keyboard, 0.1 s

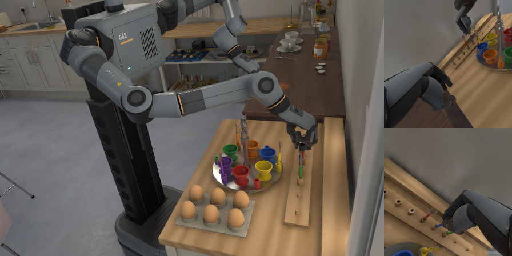R 246 537 755, 0 100 -1, 93 0 -36, 0, tips 17 38 123, 24 51 124, 6 53 124, -13 40 63. L 150 493 1095, 0 100 -1, -81 0 58, 23, tips 17 -27 123, 25 -66 125, 6 -66 124, -13 -41 67. Base. Camera 655, -7 50 86, 99 14 0

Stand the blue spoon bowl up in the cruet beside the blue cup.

R> a2 r15 w4 ring 0 0 -1
